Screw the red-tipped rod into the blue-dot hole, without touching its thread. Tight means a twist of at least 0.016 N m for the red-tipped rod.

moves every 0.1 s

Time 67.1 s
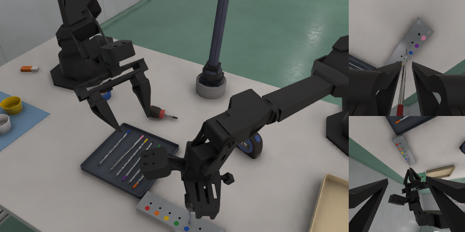C541 R478605367547570446580493560066 L506636339480598503518507402018

L498477499497432501500
L499476498497432501500
L499476498497433501500
L499476498498432500500
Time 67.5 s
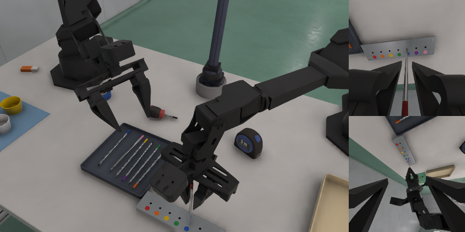C541 R478605367547570446580493560066 L507635339487598488584505446018

L499482498499433499500
L500491499500433498500
L500492499500451499482
L499491499498492500500
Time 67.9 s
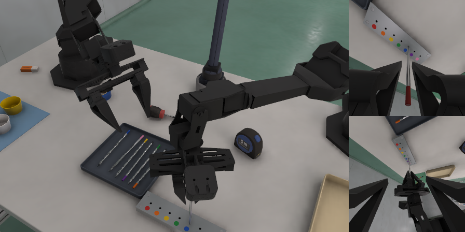C541 R478605367547570446580493560066 L507632339501599484598502519018

L498490499498533502500
L496490499497559504500
L496480499497567507500
L497475498497568509500
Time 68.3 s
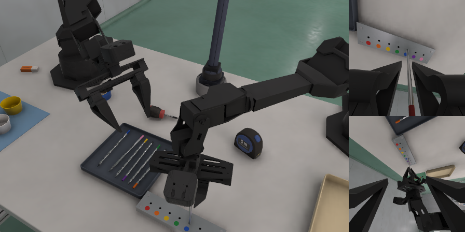C541 R478605367547570446580493560066 L506636340495599486595501468017

L498476498497568509500
L497477499497567509500
L497477500497568509500
L497477500498568508500
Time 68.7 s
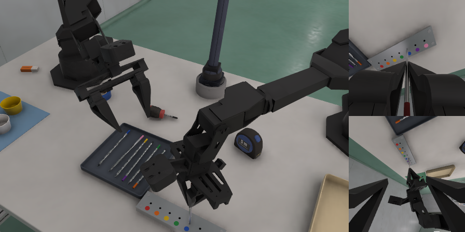C541 R478605367547570446580493560066 L506636340482598496542504409004

L498477500498568508500
L498478500498568507500
L499478500498565506500
L499478499498558506500
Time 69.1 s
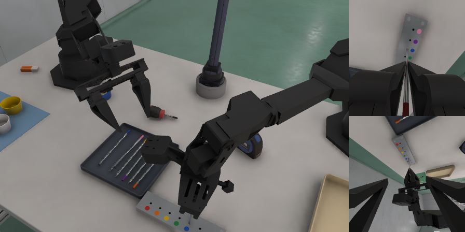C541 R478605367547570446580493560066 L506635340480597512463504407004

L499478499499552506500
L499479498499534505514
L498479498499503504500
L497479497499473503500
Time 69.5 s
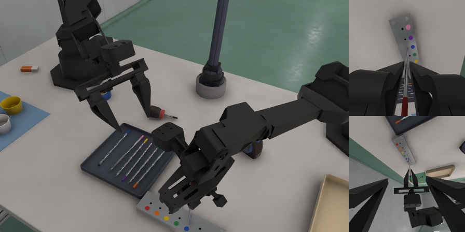C541 R478605367547570446580493560066 L506634341485597520427503432013

L498484497500451501500
L498477497498439502500
L497475498498434502500
L497476499497433502500
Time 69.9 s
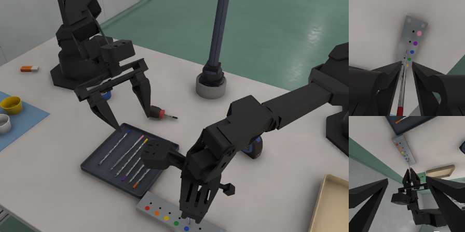C541 R478605367547570446580493560066 L507636339480597510484507402018

L497477500497433501500
L498477499497432501500
L498477498498432501500
L498477498498432501500
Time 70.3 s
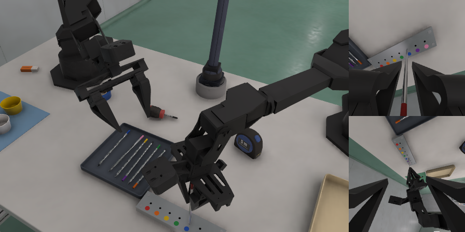C541 R478605367547570446580493560066 L507636339483598494561506421018

L499477498498432500500
L499480498498432500500
L500488499499432498500
L500491499500434498482
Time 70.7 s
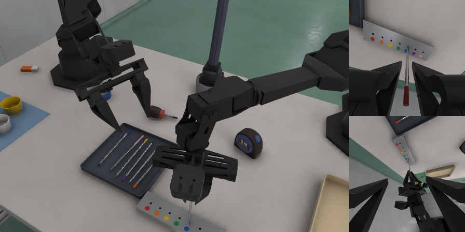C541 R478605367547570446580493560066 L507632339494599484599504490018

L499491499499465499500
L499492499498508501500
L496491499497546503500
L496491500497563505500
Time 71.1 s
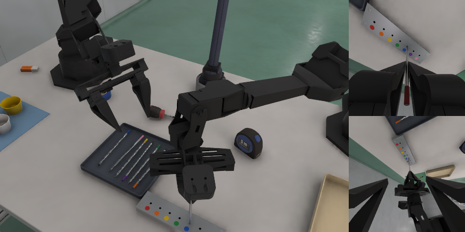C541 R478605367547570446580493560066 L507632339499599483600501500004

L496491500498567506500
L496491500498568506500
L497491500498569506500
L497492501498569506500
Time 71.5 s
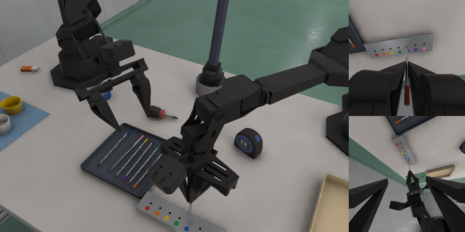C541 R478605367547570446580493560066 L506632339484598489569504428004

L498492501498568506500
L499492501498568505500
L499493500498568505500
L499493500499568504500
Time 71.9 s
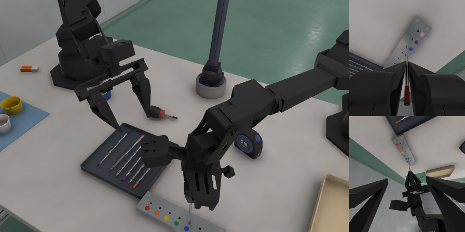C541 R478605367547570446580493560066 L506632340477597504494503400004

L500493500499564504500
L500493499499557503500
L500493498499550503500
L500494498499535503500
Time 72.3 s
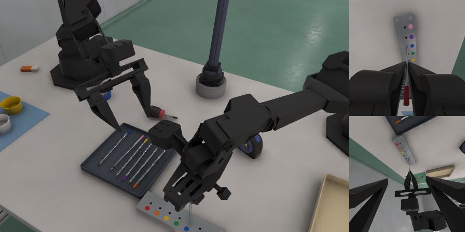C541 R478605367547570446580493560066 L506632341483597519431502428004

L500494498499519503500
L499494497
hold
hold
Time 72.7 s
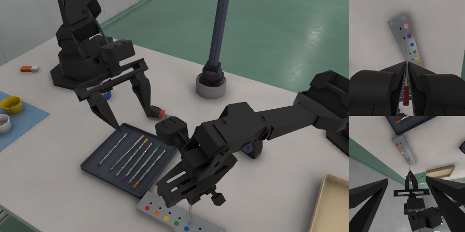C541 R478605367547570446580493560066 L506632341486597521420501440004

L498494497499483501514
L498494496500465501500
L498493496500448500500
L498482497499440501500
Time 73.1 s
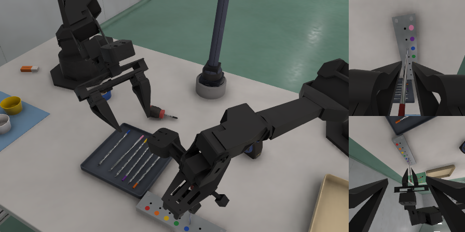C541 R478605367547570446580493560066 L506636340483597518443506418018

L498476498498435502500
L497477499497433502500
L497477499497432501500
L497477499497432501500
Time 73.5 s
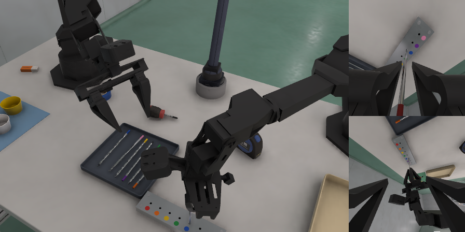C541 R478605367547570446580493560066 L506636339479598503518507402018

L498477499498432501500
L499477498498432501500
L499476498498433501500
L499477498498433500500
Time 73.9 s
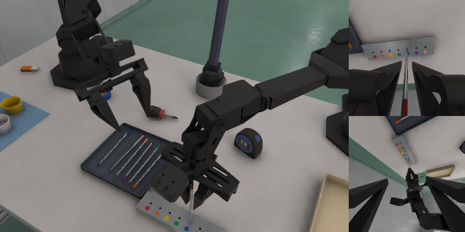C541 R478605367547570446580493560066 L507634339486598489584505446018

L499484498499432499500
L500491499500433498500
L500491499500450498482
L499491499498491500500
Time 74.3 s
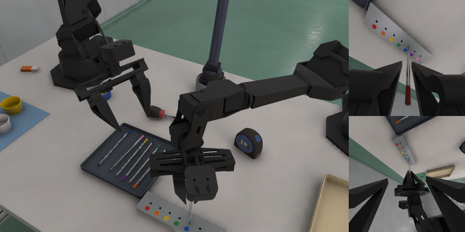C541 R478605367547570446580493560066 L507632339500599484598503518011

L498491499497532502500
L495490500497558504500
L495490500497567506500
L496490500498568506500
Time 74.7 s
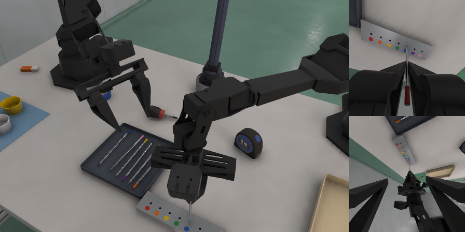C541 R478605367547570446580493560066 L507632339493598484595502469003

L496491501498568506500
L497491501498567506500
L497491501498568506500
L498491501498568506500
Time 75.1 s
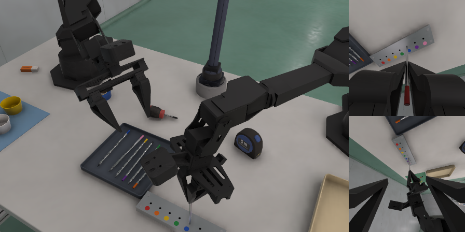C541 R478605367547570446580493560066 L506632340480598495543504410003

L499492501498567505500
L499492500499567505500
L499493499499551503515
L499493498500510502500
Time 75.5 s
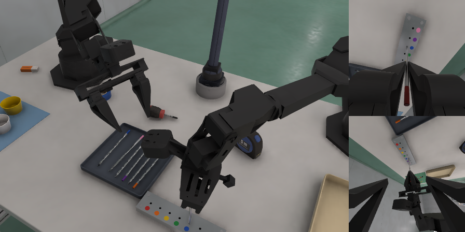C541 R478605367547570446580493560066 L506632340478597510468503405008

L499492497501468501500
L498490498501442500500
L497482498499434501500
L496475499497433502500
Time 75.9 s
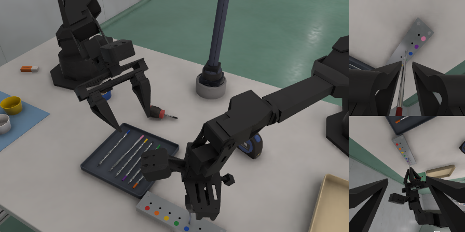C541 R478605367547570446580493560066 L507636339480598503518507402018

L497476500497433501500
L498476499498433501500
L499476499498433501500
L499477498498433500500
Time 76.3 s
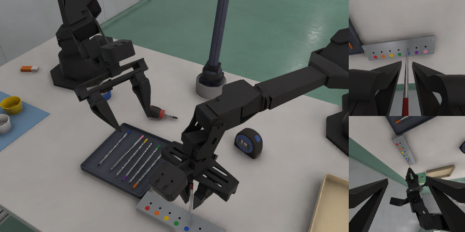C541 R478605367547570446580493560066 L507634339486598489583505445018

L499484498499432499500
L500491499500432498500
L500492499500448498481
L499491499498490500500
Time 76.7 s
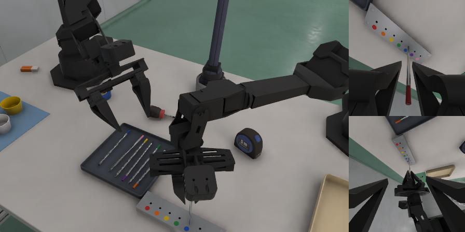C541 R478605367547570446580493560066 L507632339500599484598503518015

L498491499497532502500
L496489499497558504500
L495489499497567506500
L496489500498568507500
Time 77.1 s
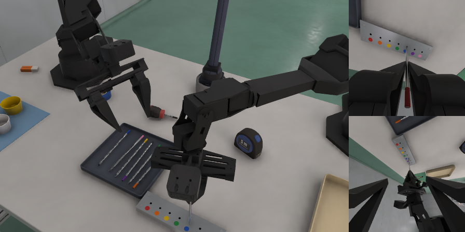C541 R478605367547570446580493560066 L507633339494599484595501469004

L496489500498568507500
L497489500498567507500
L497489500498567506500
L498489500498567506500
